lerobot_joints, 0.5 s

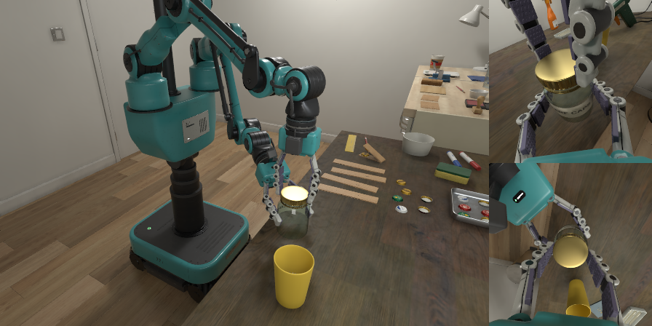R joints 15 60 118 0 90 -108, 702 -365 120, 0 0 -100, 100 4 0, 66. L joints -39 78 146 -1 25 1, 703 -365 49, 71 -57 -42, -62 -78 0, 76. Torso joints 171. Camera 903 -944 499, -45 77 -45, 86 51 0
{"right_j1.pos": 15.4, "right_j2.pos": 60.0, "right_j3.pos": 118.4, "right_j4.pos": -0.3, "right_j5.pos": 89.7, "right_j6.pos": -107.9, "right_grip.pos": 57, "left_j1.pos": -39.1, "left_j2.pos": 78.2, "left_j3.pos": 145.7, "left_j4.pos": -1.2, "left_j5.pos": 24.7, "left_j6.pos": 1.3, "left_grip.pos": 66, "t1.pos": 170.6}

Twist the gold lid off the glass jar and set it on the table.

{"right_j1.pos": 15.4, "right_j2.pos": 59.6, "right_j3.pos": 118.3, "right_j4.pos": 0.0, "right_j5.pos": 89.7, "right_j6.pos": -158.2, "right_grip.pos": 46, "left_j1.pos": -39.1, "left_j2.pos": 78.3, "left_j3.pos": 145.6, "left_j4.pos": -0.8, "left_j5.pos": 24.9, "left_j6.pos": 0.9, "left_grip.pos": 55, "t1.pos": 170.5}
